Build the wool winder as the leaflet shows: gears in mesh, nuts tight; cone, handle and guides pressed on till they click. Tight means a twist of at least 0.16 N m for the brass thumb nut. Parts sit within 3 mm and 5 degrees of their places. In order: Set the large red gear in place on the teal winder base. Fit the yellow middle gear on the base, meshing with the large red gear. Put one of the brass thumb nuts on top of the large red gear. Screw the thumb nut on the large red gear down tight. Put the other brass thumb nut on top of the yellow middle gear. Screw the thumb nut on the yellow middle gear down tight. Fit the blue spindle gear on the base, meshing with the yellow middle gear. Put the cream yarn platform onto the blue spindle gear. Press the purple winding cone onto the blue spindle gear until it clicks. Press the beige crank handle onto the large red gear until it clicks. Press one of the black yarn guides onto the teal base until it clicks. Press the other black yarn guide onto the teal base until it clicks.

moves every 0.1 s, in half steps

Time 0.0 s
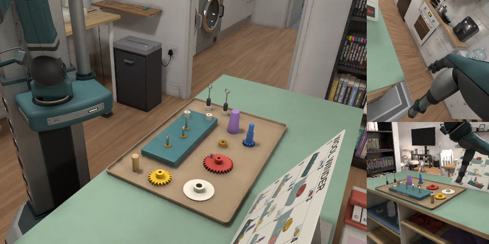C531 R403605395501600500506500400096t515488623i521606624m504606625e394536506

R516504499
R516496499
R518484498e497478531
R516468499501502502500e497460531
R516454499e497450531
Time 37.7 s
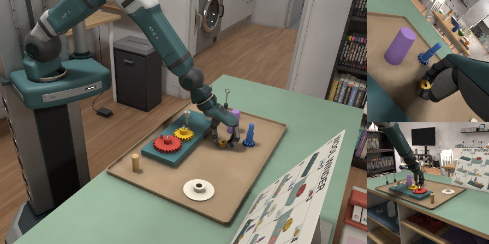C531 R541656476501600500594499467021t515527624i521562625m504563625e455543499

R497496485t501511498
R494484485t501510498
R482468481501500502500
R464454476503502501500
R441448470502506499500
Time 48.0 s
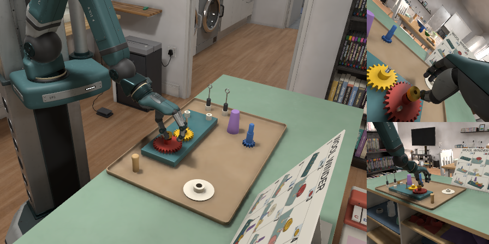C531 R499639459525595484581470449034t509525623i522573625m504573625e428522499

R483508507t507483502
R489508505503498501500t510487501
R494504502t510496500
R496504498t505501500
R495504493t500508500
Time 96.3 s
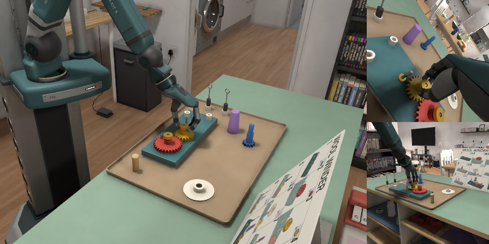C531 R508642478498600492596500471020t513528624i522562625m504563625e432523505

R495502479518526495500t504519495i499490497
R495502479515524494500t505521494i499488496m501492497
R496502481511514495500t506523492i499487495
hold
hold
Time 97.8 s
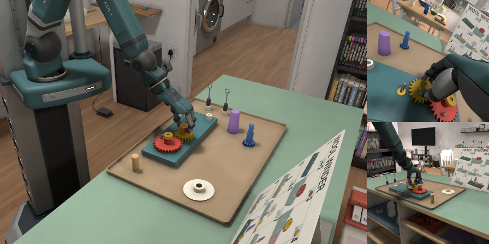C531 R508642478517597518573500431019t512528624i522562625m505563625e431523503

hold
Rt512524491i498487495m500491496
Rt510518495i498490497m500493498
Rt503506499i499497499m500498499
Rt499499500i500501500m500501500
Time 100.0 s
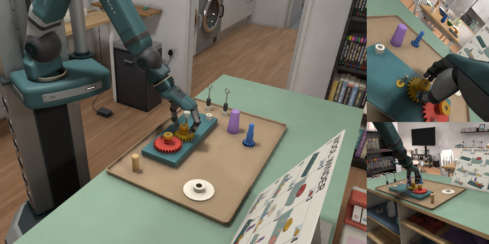C531 R508642478502600504589499454038t515520624i521573625m504573625e432523504

R499502488486474507500
R498504489486474507500
R499504491485474506500
R499504491483474504500
R496502491483474504500
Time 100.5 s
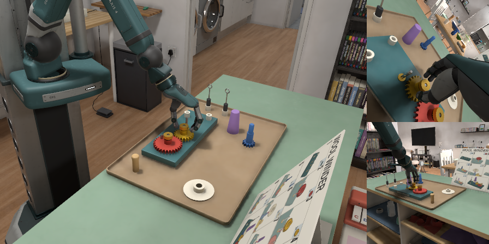C531 R508642478498599488597499476038t515520624i521573625m504573625e432523504

R496502491483474504500
R496504491482474502500
R497504488484476501500
R498504487491484501500
hold
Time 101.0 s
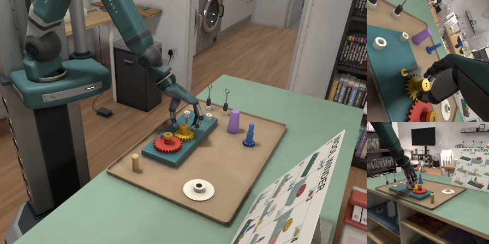C531 R508642478499597475600500494038t515520624i521573625m504573625e432523505

R497504485500498500500
hold
hold
R497502485t500505500i500495500m500495500
hold
Rt500505500i500495500m500495500
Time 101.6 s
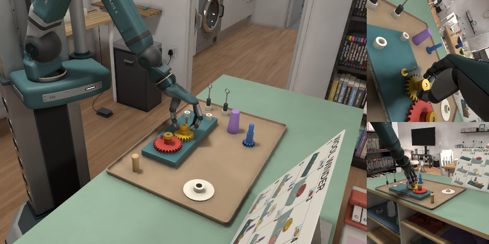C531 R508642478499597475600500494031t515524624i521570625m504570625e432523505

Rt500504500i500495500m500495500
Rt500504500i500495500m500495500
Rt500499500i500495500m500495500
Ri500499500m500495500
Rm500495500
Rt500505499i500496499m500499499
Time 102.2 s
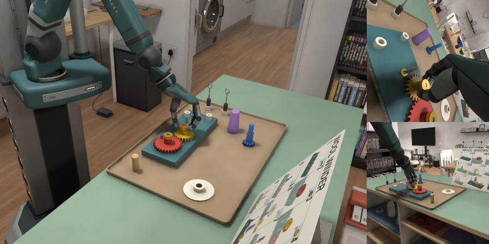C531 R509642478499597475600499494024t515524624i521565626m504562626e432523505

Rt501514497i500491497m500497498
R495504486503502501500t502518495i499488496m500495497
R496502483509510499500
R498502482515518497500i499489497m500494498
R498500480518522498500t503517495i499488496
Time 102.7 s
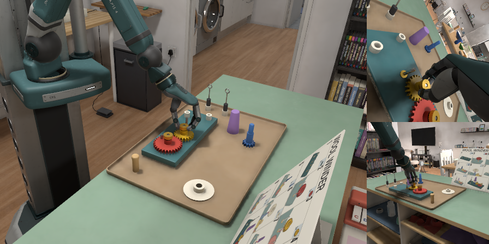C531 R508643478498598482599499485020t513527624i521563625m504562625e432523505

R498500480519524496500t504520494i499487496m500493497
R496502481519526496500t505522493i499485495m500492497
R495502479520526494500t506523493
R495502479518526495500
R495502479518524495500t508523493i499486495
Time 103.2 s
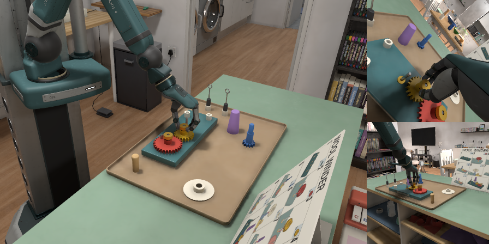C531 R509642478500600498593499463020t511527624i521562625m504562625e432523504

R495502482512516497500
hold
R496502483
Rt509523493
R496502483502500499500
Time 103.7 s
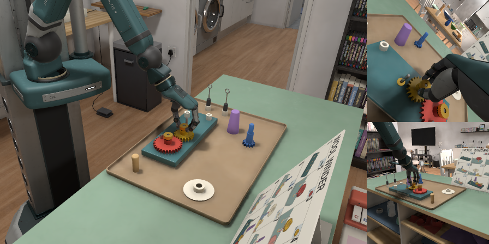C531 R509642478501600501591500459019t515528624i521562625m504562625e432523504

R495502482507510495500
R495502482514520493500
R494502480518526490500
R494502480518526490500
R492502478516526489500
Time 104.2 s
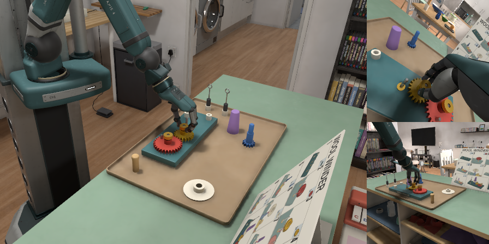C531 R509642478508599510583499445019t515528624i521561625m504563625e432523504

R492502478516524489500
R492502478513520491500
R494502480512516492500
R492502481508510494500t501522493
R492502481
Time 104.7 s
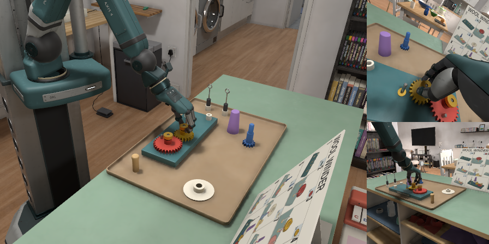C531 R509642478518597518573499432017t518529624i521560625m504563625e431523503

hold
Rt499521493
Rt499516495i499491497m501493498
Rt500506499i500497499m500498499
Rt500499500i500501500m500501500
Rt500497500i500503500m500503500
Rt500496500i500504500m500505500
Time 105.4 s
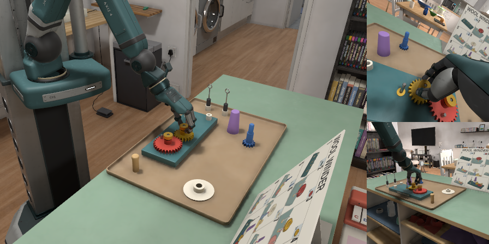C531 R508642477518597518573499431023t519526625i522563625m504564625e431523503

Rt498492500i499511500m500509500
Rt497492500i499511500
Rt497497500i499507500
Ri500501500
Rt499502500
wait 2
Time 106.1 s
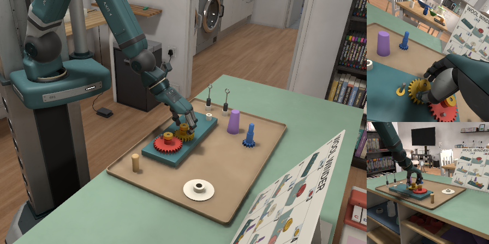C531 R508642477518597518573499431038t515520625i521573625m504573625e431523503

R500492486
R504478485
R525466487500494500500
R550460488497488502500
R574464488493480505500
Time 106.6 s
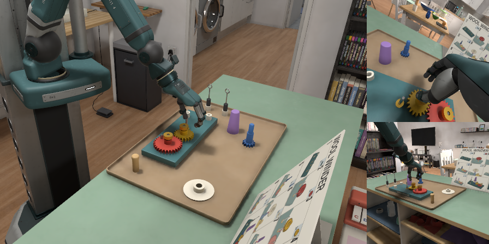C531 R516635477516597517576499435038t515520625i521573625m504573625e430522504

R585470490490474507500
R588480490487470509500
R585484490487470509500
R586490492486470507500
R589494492486470507500
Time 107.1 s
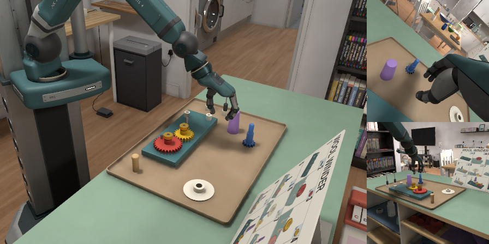C531 R538630478504600507590499457038t515520625i521573625m504573625e441529503

R593502490487472506500
R594506489491476504500
R584514488494484502500
R568518490497490499500
R547520487
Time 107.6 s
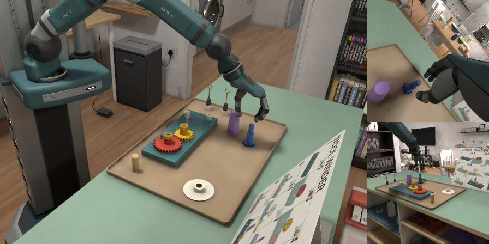C531 R559632478499600500596501471038t515520625i521573625m504573625e456542502

R530520487
R514514485
hold
hold
R500502486502498499500
R500504486t500501500
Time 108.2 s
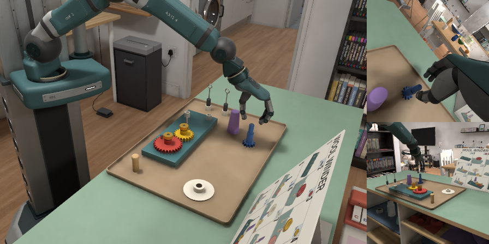C531 R562634478500600500596500471038t515520625i521573625m504573625e459546502

R500512486t500506499i500497500m500498500
R499522484t500501500i500499500m501500500
R499540484t500506499i500496499m500498499
R501552484t500499500i500499500m500499500
R501554484
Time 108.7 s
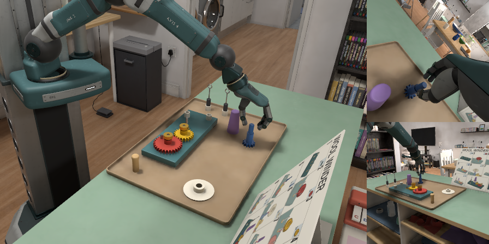C531 R562640478500600500596500472030t515525624i521570625m504572625e461549501

R500546486i500501501
R497536485i500501500
R500524486
R500514486
hold
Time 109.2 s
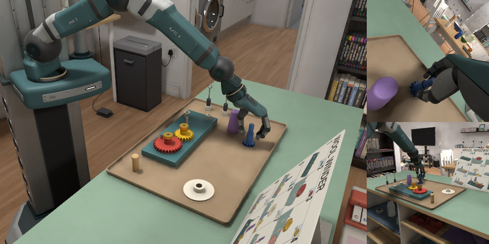C531 R562648479500600500596500472033t515523624i521571625m504571625e463552500

hold
hold
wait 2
R503504483
hold
hold
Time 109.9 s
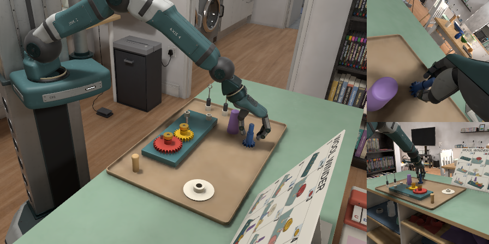C531 R562648478500600500596500472033t515523624i521571625m504571625e463553500

hold
Rt500504500i500496500m500495500
R500502486
Rt500504500i500496500m500495500
Rt500503500i500496500m500495500
Rt500503500i500496500m500495500
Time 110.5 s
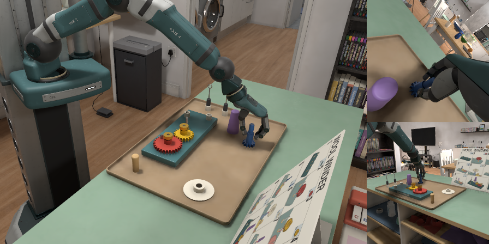C531 R562648478500600500596500472022t515527624i521565625m504564625e463553500

Rt500503500i500496500m500495500
Rt500504500i500496500m500495500
Rt500504500i500495500m500495500
Rt500499500i500497500m500495500
Rt500502499i500499499m500499499
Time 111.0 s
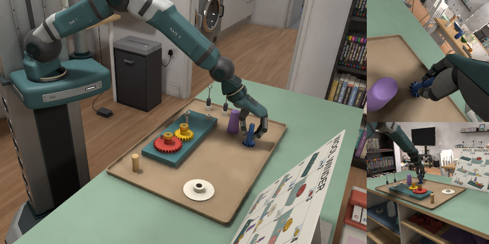C531 R562648478500600500596500472016t515528625i521561626m504558626e463553500

Rt500509498i500497499m500499499
Rt501515496i500494498m500498498
R499500484t501514496i499492497
R497488485i499491497m501495498
R491472487
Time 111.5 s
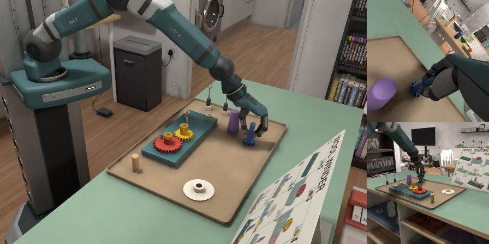C531 R562646478500600500596500472013t516531624i521561625m504559625e463552500

R468456493
R442446496
R418444501502500499500
R404450505503500501500
R397458505
